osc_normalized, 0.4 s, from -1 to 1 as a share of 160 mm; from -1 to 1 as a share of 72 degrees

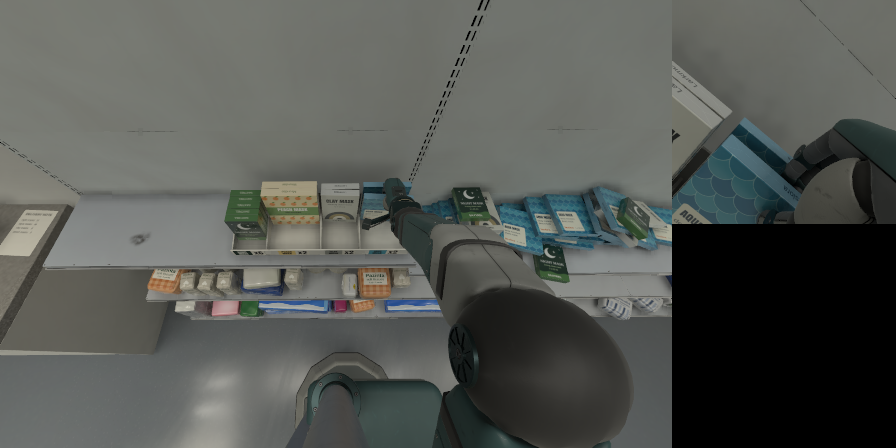R 89 650 260, 1 29 -96, 8 95 29, 14, tips 17 36 124, 21 64 125, 4 65 124. Base. Head 90 62. Camera -60 236 890, 0 47 -88, 100 0 0

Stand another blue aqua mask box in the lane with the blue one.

[-0.004, -0.001, 0.135, 0.125, -0.015, 0.007, 0.68, -0.001, -0.044, 0.013, -0.001, 0.033, 0.008, 0.000, 0.021, 0.002, 0.000, 0.000, 0.000, 0.000, 0.000]
